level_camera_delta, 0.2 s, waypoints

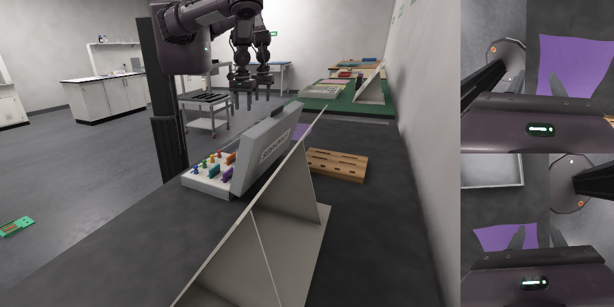R 45 245 1023, 0 100 0, -87 0 50, 50. L 158 249 1221, -1 100 0, 87 1 -49, 50. Base. Camera 388, -2 42 91, 100 5 0

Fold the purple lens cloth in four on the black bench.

R539525494500500500500 L539524495500500500500 B500500500
